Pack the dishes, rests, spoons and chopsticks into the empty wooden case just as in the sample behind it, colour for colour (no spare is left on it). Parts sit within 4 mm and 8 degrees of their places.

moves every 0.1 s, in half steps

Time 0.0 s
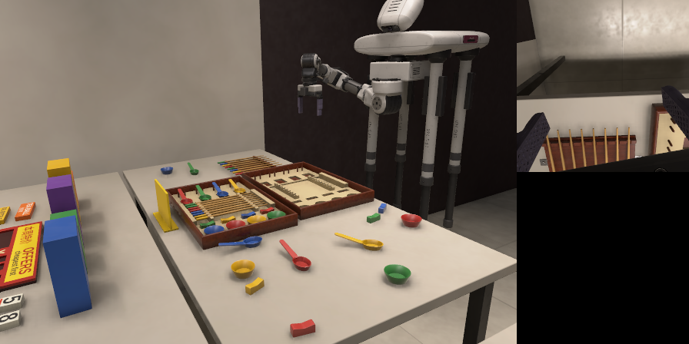C517 R553566688500600500562500422110e595534764

hold
R486508492
R465518479500502500500
R440532463501504498500
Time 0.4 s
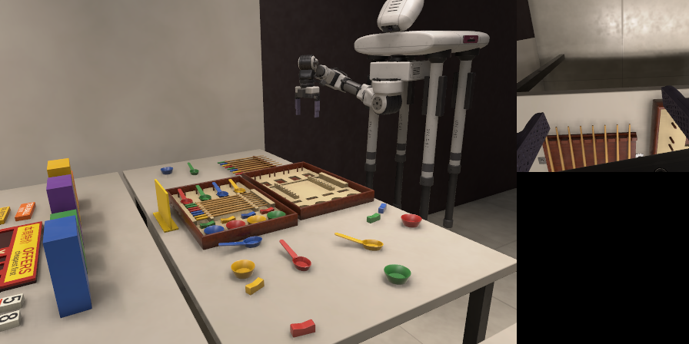C517 R548569685500600500561500421110e593534762

R418542447500508500460
R404548440500508500460
R398552437500508500460
R398552437501508503460
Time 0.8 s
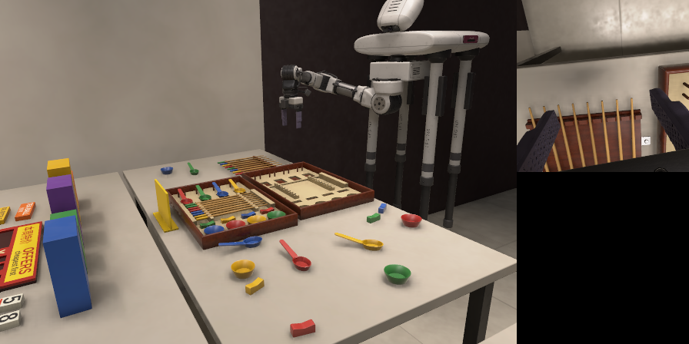C517 R528579673501600500557499418082e577536750

R399552435501508503460
R397552435499508502460
R397554435499508502460
R396550437499508502463
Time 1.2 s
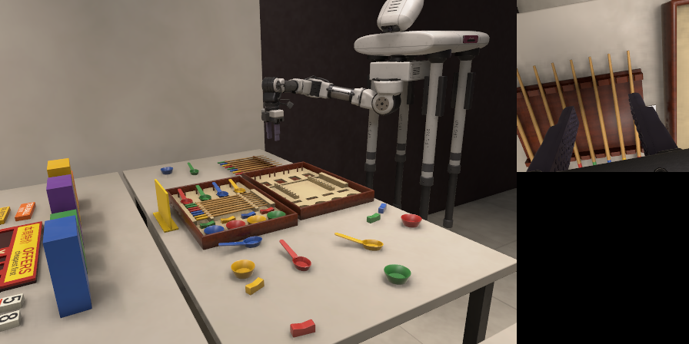C517 R507590659501600500552500415043e563541733

R396546437499508502500
R404540440499508502500
R415534449501506503500
R441530463501504503500
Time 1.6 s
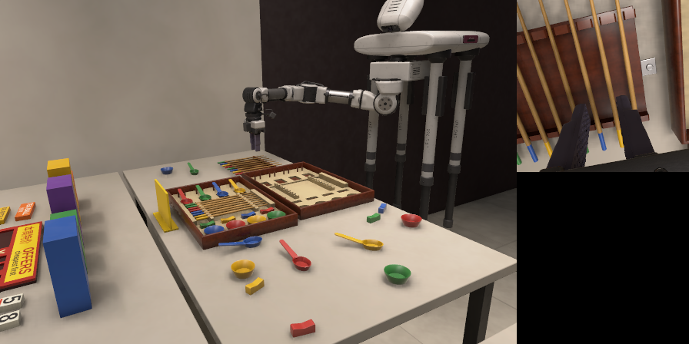C517 R489597648501600501548500412028e554546712

R467530480
R486522492499502502500
hold
R500502500
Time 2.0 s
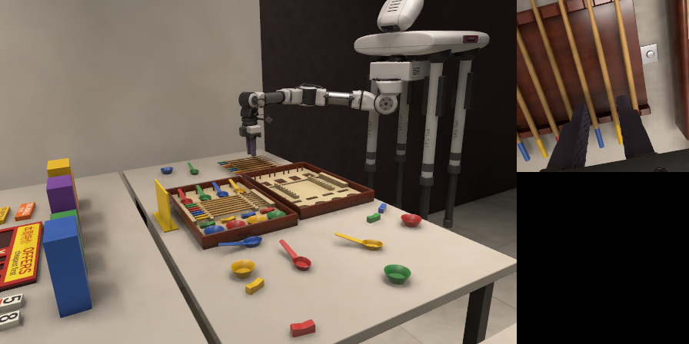C517 R486601646500600500547500412028e552548707

hold
R500500500500500500493
R512502503
R528506505500502500500
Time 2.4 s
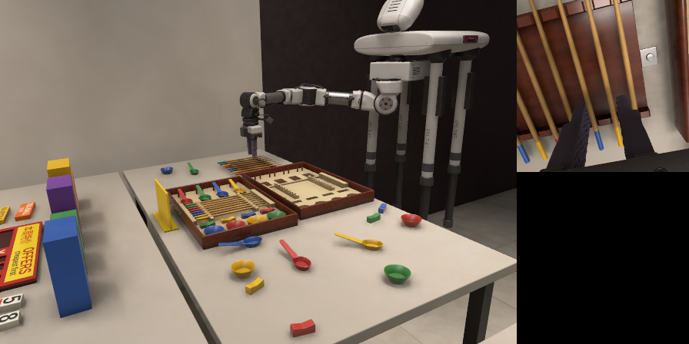C517 R488602646500600501547500412028e552548708

R530520506
R518538503498502499500
R506556500
R503568499
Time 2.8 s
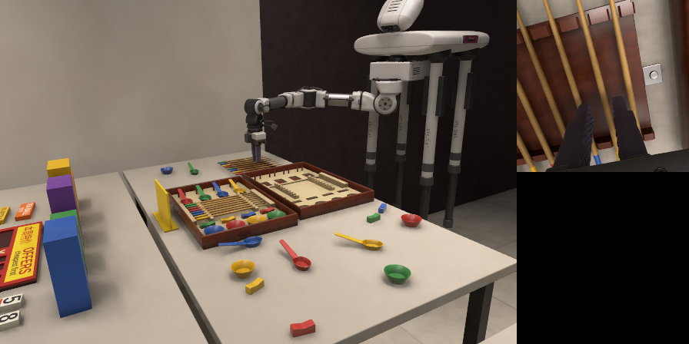C517 R491610647500600500545500411021e553551713

R501562498
R500542500500500500480
R500520500
R500504500
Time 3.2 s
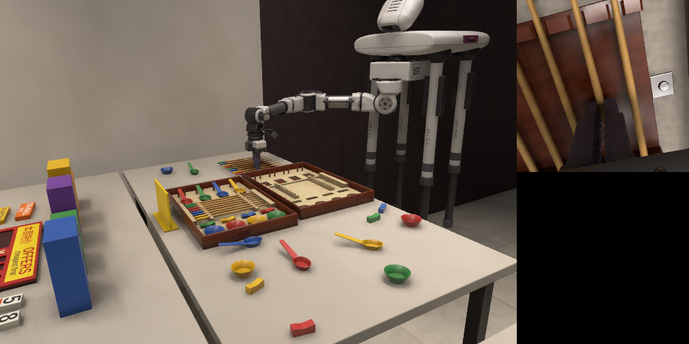C517 R491617647500600500545500411006e553556713

hold
hold
R500486500
R501466496
R513442477
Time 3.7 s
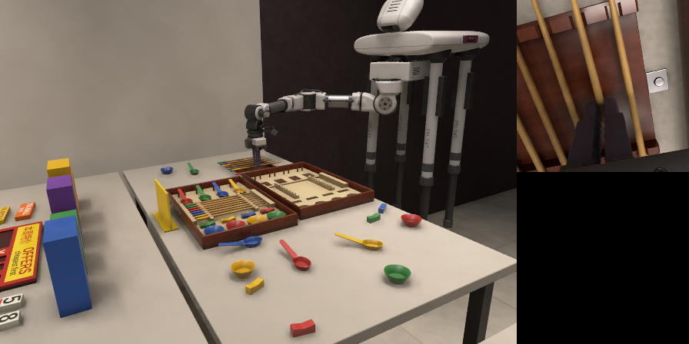C517 R491613646500600500545500411006e553554713

R529434454
R550450425
R562476406500498500500
R565492397
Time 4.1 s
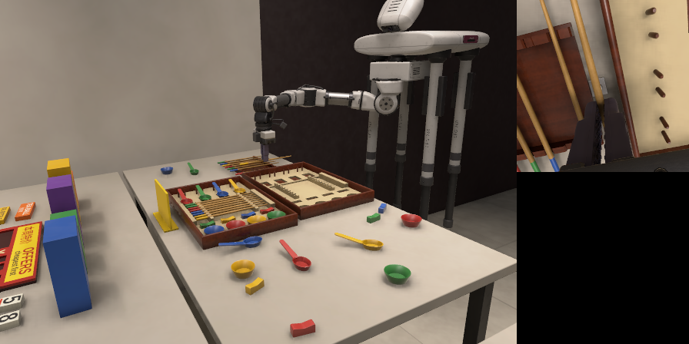C517 R502605630500600500546500411006e552549707

R565498397
R568500396500500500500
R568500396
R566500395
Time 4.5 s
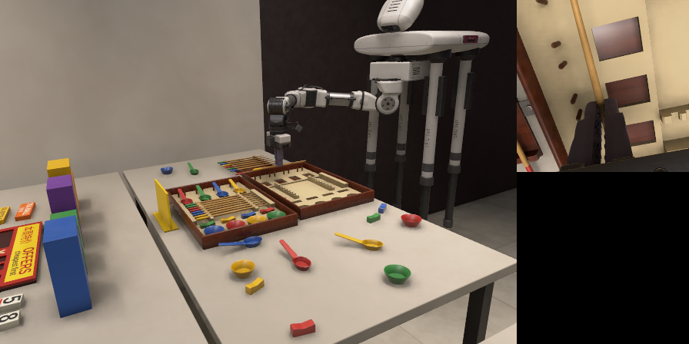C517 R516604608500600500546500411006e550548694

R566500395
R568502396
R568500396
R565500397
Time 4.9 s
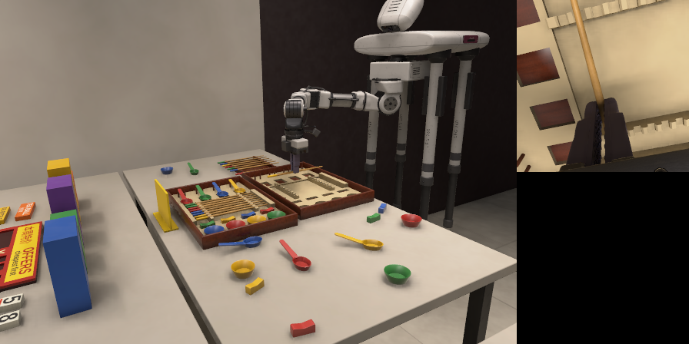C517 R530604586500600500546500411006e551548676

R563502398
R555508412
R546512428499498502500
R529516454
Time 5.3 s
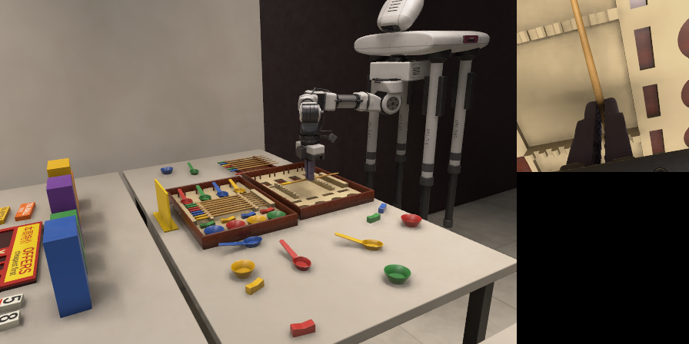C517 R541606569500600500547500412006e555549659

R518516473
R506512490
hold
hold
hold
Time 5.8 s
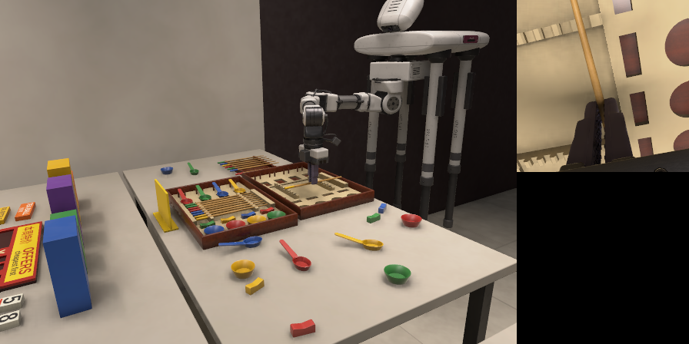C517 R542608567500600500547500412006e556550656

R497512501
R496524500500502500500
R496532500
R498528499
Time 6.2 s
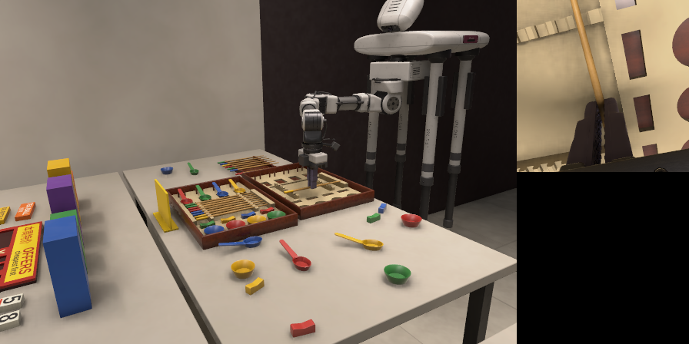C517 R542613567500600500546500411006e556552656

R500522500
R502514501500500500510
R502508501500500500504
hold
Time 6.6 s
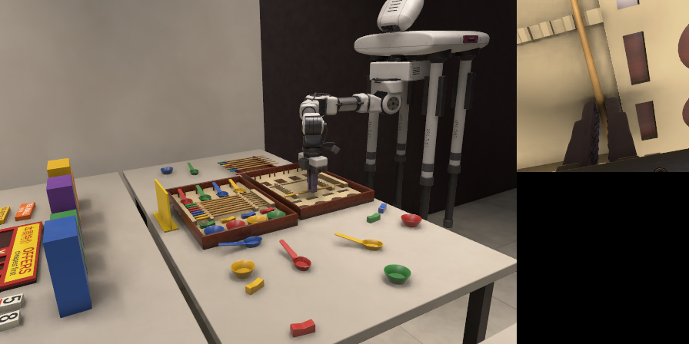C517 R542616567500600500546500411015e556553656

hold
hold
hold
hold
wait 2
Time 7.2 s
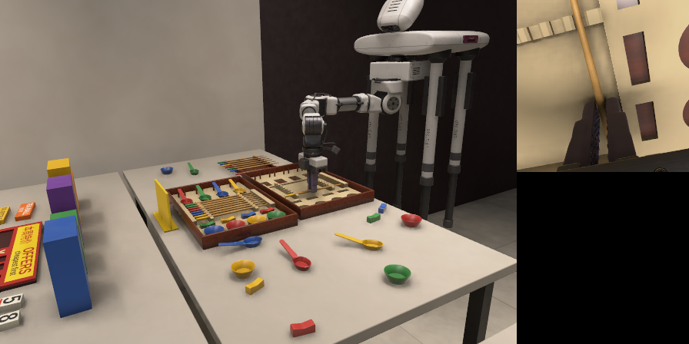C517 R542616567500600500546500411009e556553656

R498476499
R496452505500504500500
R484442530500530500500
R468450558500558500500
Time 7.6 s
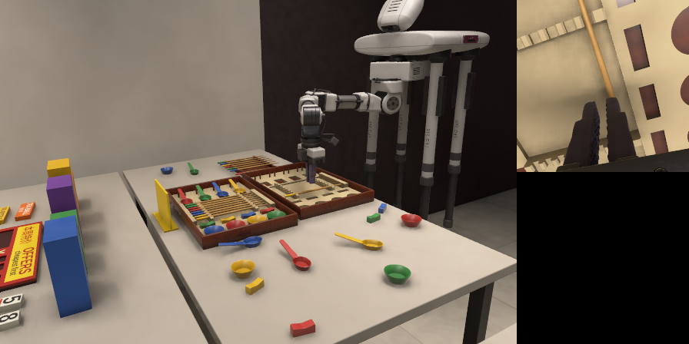C517 R540607571500600500533500406009e555549658

R454468583500574500500
R450486592501578498518
R447496595500578500500
R447498595500578500500
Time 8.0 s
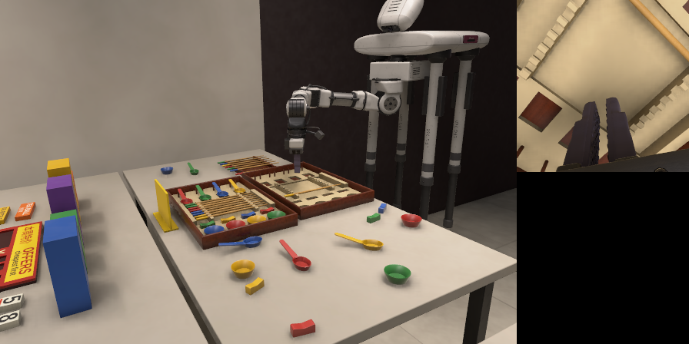C517 R529603590500600500478500402016e551546675

R448500598500578500500
R448500598500578500500
R447500595500578500500
R447498595501578498500
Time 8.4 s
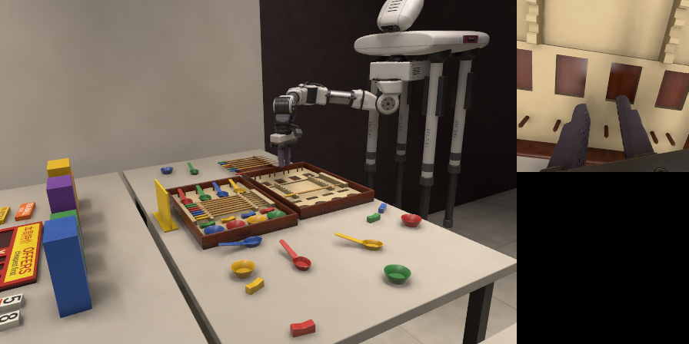C517 R518603610500600499429500429027e550544693

R446498597501578498500
R448498598502578501500
R448498596502578501500
R447498595502578501500
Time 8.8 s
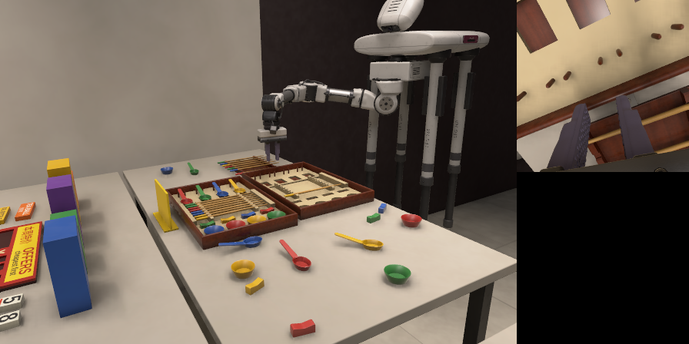C517 R507603630500600500402500479027e552543707

R447500595500578500500
R447500595500578500500
R448500598502578501500
R446498597502578501500
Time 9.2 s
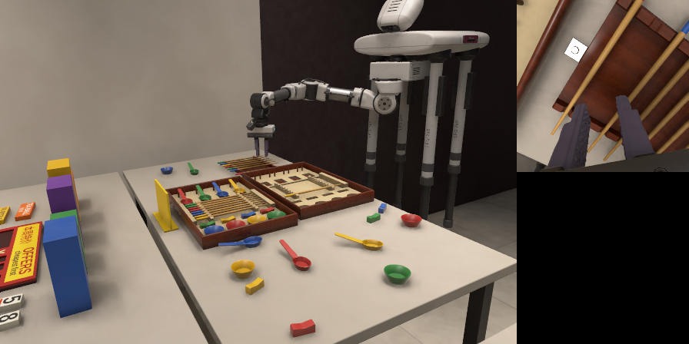C517 R497603648500600500404500528027e555542717

R447498595500578500500
R447498593500576500500e510504528
R452500586502570501500e510506523
R459500576502562501500
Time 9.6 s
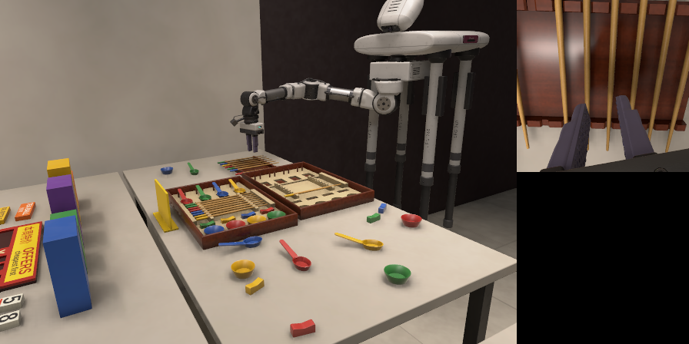C517 R485603669500600500437501577027e558542723

R468500558502548501500
R476500542502534501500
R487500523
R494498509500506500500
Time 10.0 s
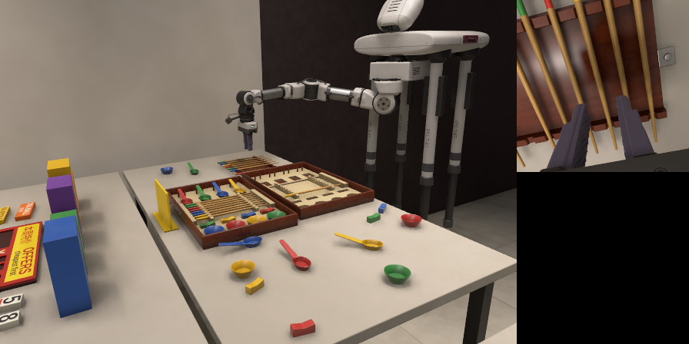C517 R481602677500600500454500589027e558543724

R500500500
R501500498
hold
hold
R486504488500498500493
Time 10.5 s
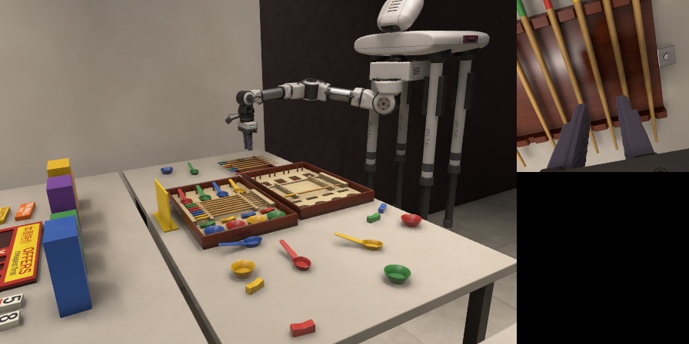C517 R481602677500600500455500589027e558543724

R472510478
R476526480500498500500
R489542491
R498558499
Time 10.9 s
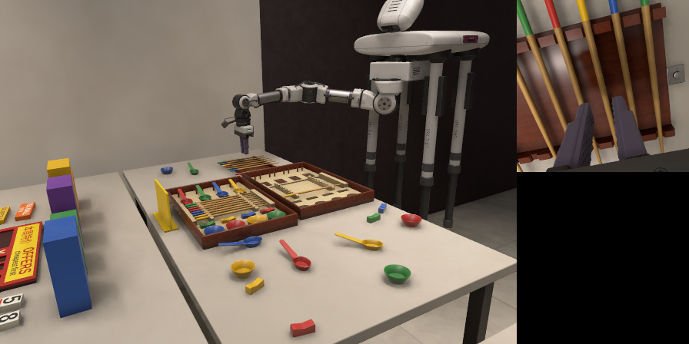C517 R477607673501600500454500589020e555546718

R501562498
R501550498
R500530500499500502480
hold
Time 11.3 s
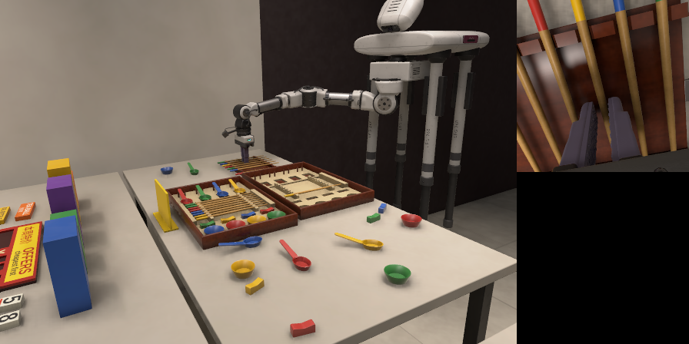C517 R477618673500600500454500589007e555551718

hold
hold
R500482500
R502460494
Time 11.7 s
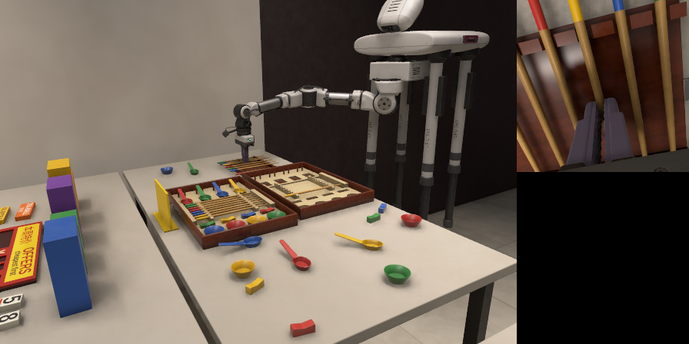C517 R477615673500600500454500589006e555551719

R519440469
R538436438
R556454410
R567480393
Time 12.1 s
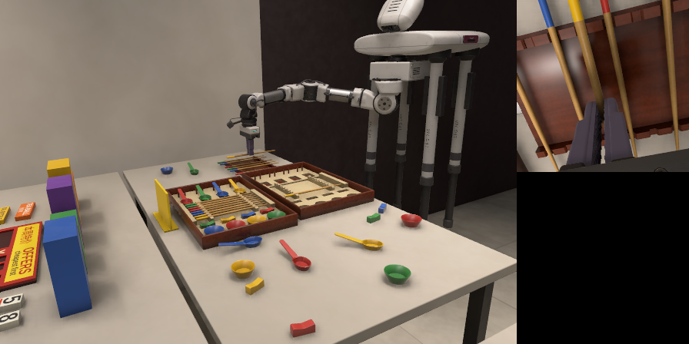C517 R486605659499600500454500589006e555543718

R571496384
R571500384
R570500386
R570500386
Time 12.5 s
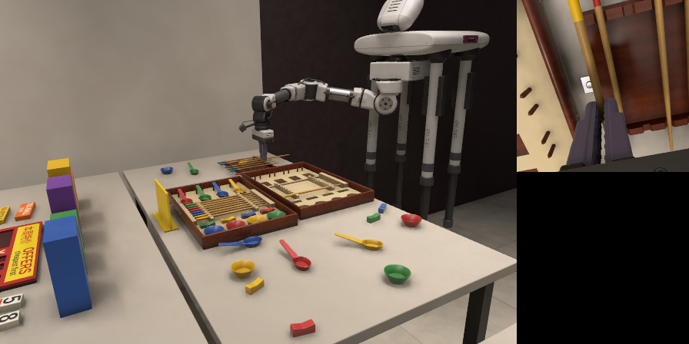C517 R500605635500600500454500589006e553541710

R571500384500500500500
R571500384
R570500386
R570500386
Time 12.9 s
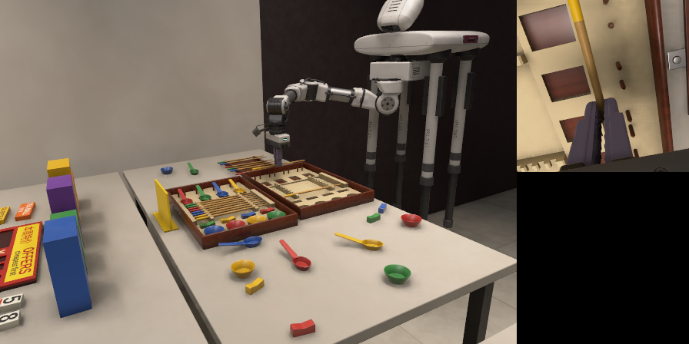C517 R515605611500600500454500589006e551540696

R570500386
R570500386
R570500386
R569502388
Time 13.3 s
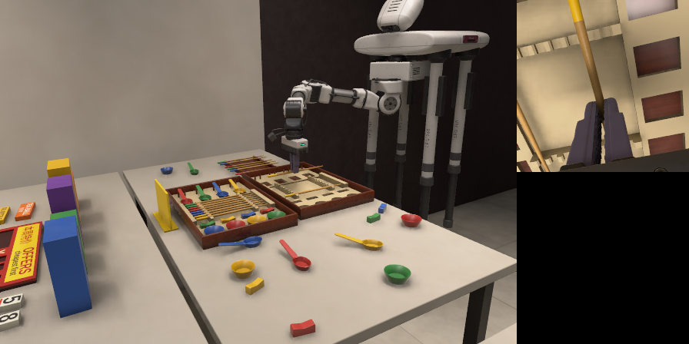C517 R530605587500600500454500589006e552540677

R562508400
R551516415
R533522444
R519524469
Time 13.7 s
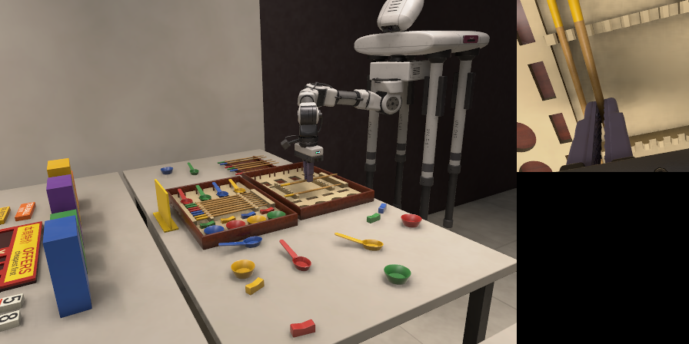C517 R539608571500600500454500589006e555543661

R506514490
hold
R500500500
hold
R500502500
R499512502
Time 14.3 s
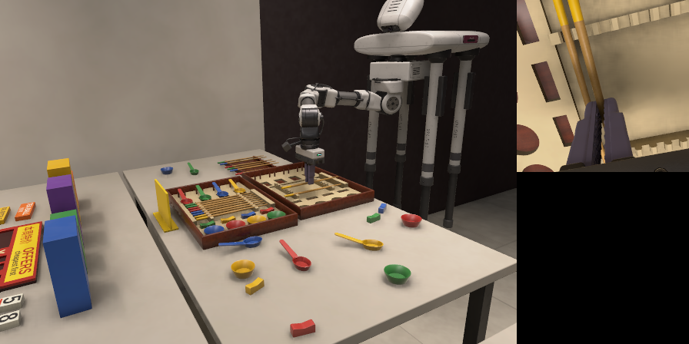C517 R540609570500600500454500589006e555544659

R499522502
R500526500
R501524498
R501518498
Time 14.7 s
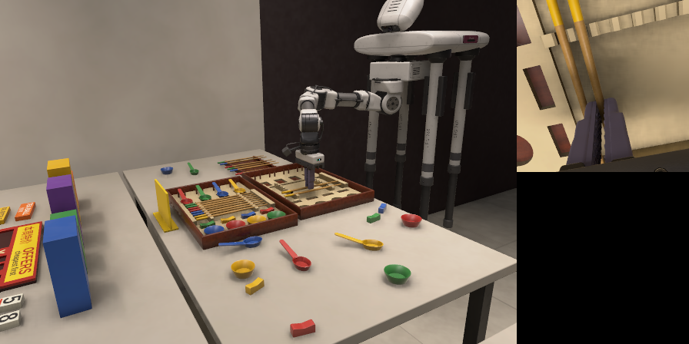C517 R540614571500600500454500589006e555546659

R500510500500500500510
R500506500500500500504
hold
hold
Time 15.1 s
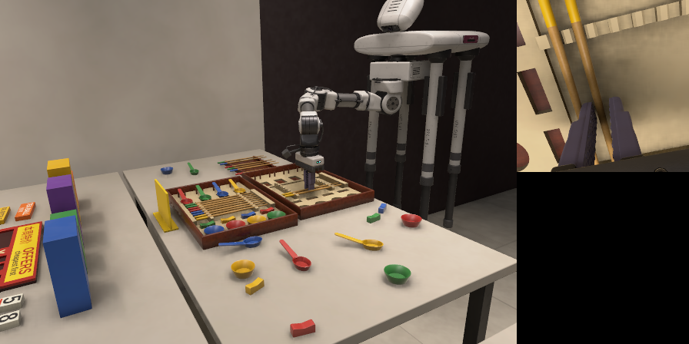C517 R540616571500600500454500589015e555547659

R501502498500500500500
hold
hold
hold
hold
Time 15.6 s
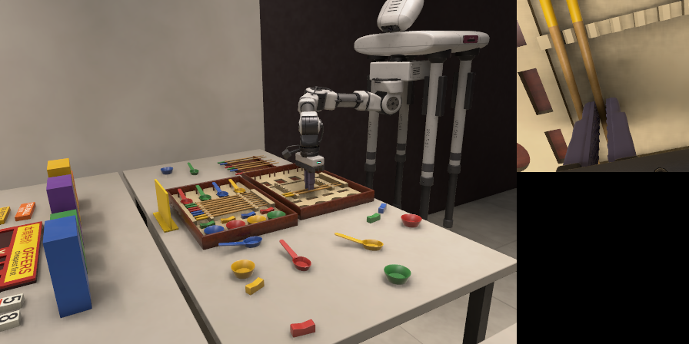C517 R540616571500600500454500589009e555547659

R500472500
R497446507
R477438540
R456450577
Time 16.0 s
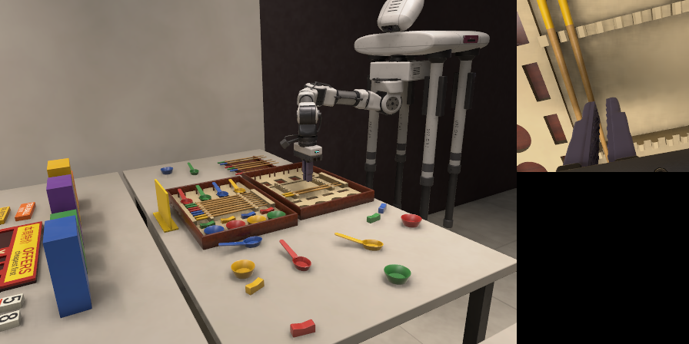C517 R538608574500600500453500589009e555542662

R438470605
R437486615500500500518e484492604
R435496618e489502603
R433498618
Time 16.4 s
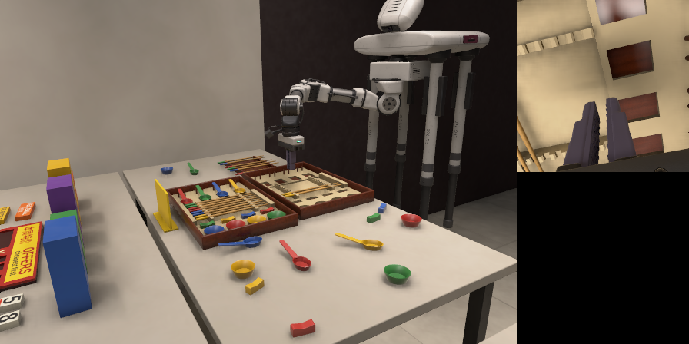C517 R523603600500600500454500589013e551540683

R433498618
R433498618
R433498618
R433498618
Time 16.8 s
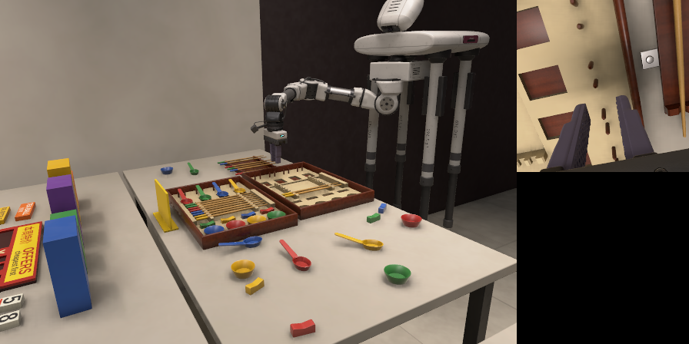C517 R509603624500600500454500589027e552540702

R433498618
R434498616
R440498607
R447498595
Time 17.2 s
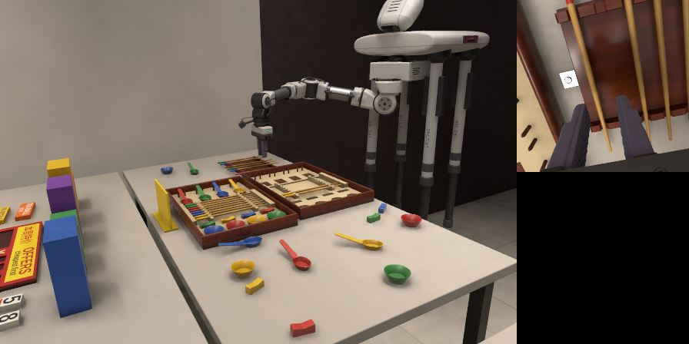C517 R498602645500600500454500589027e555540715

R460498572
R472500549
R486500524
hold
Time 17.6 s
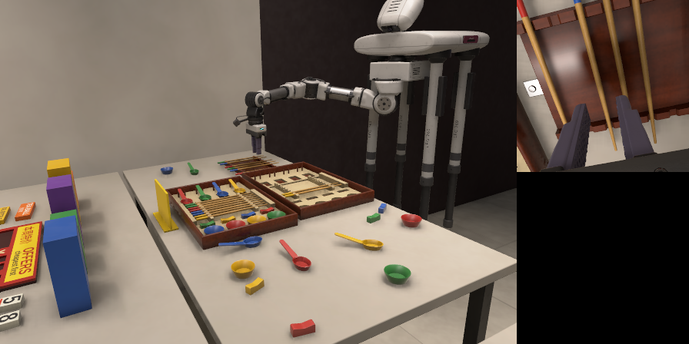C517 R491602657500600500454500589027e557541719

R500500500
hold
R497500497501500498493
R486504488
R475512477
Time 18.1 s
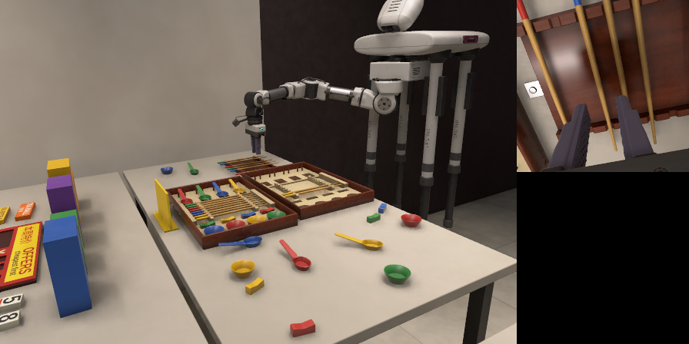C517 R490602656500600500454500589021e556541717

R480528481
R490542492
R498556499
R500564500
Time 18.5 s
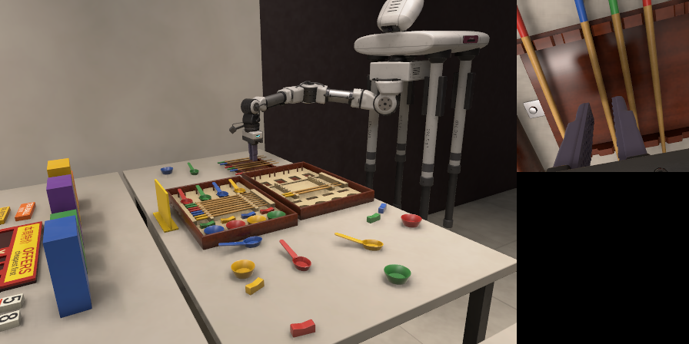C517 R487609653500600500454500589020e554546714

R500552500
R500530500500500500480
R500510500
hold
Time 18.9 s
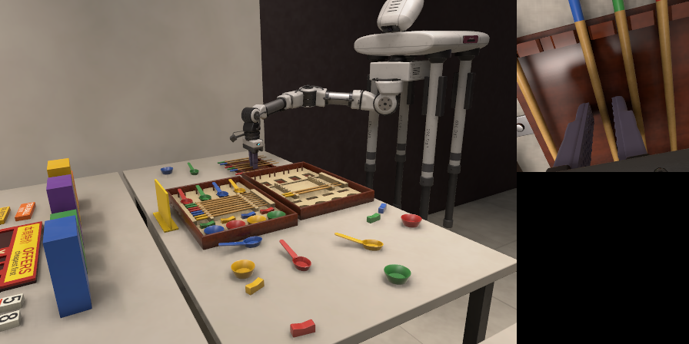C517 R487618653500600500454500589020e553549714

hold
hold
hold
hold
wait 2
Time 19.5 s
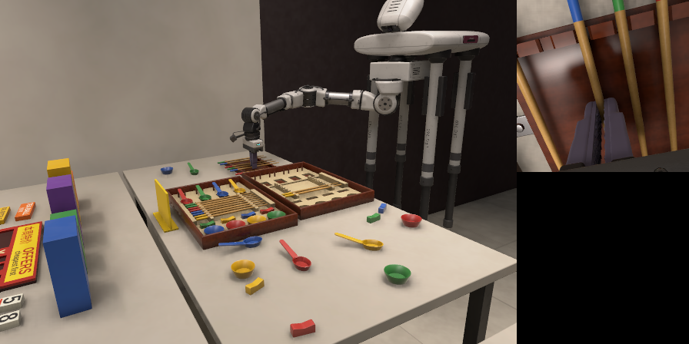C517 R487618653500600500454500589006e553549714

R500482500
R501464496
R513444477499502502500
R529436454
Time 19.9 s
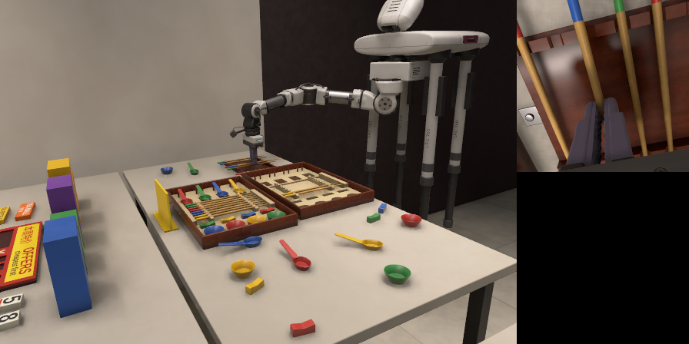C517 R488611652500600500454500589006e554546714

R548450424500500500500
R560474405
R568494396
R568498396
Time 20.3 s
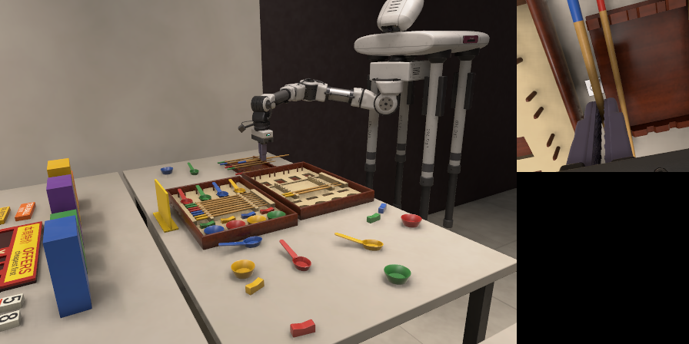C517 R500605634500600500454500589006e553541707

R568500396
R566500395
R566500395
R566500395
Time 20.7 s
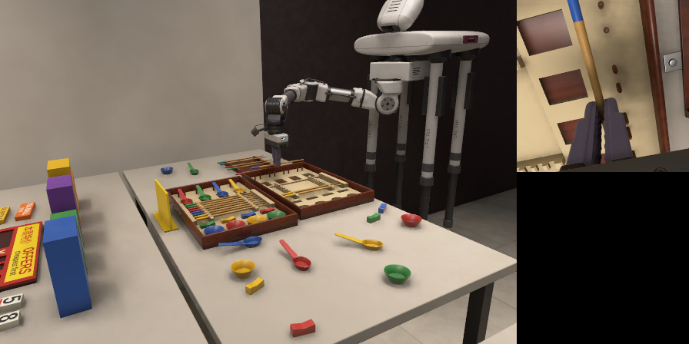C517 R514604612500600500454500589006e551540694

R566500395
R565500397
R565502397
R564506401
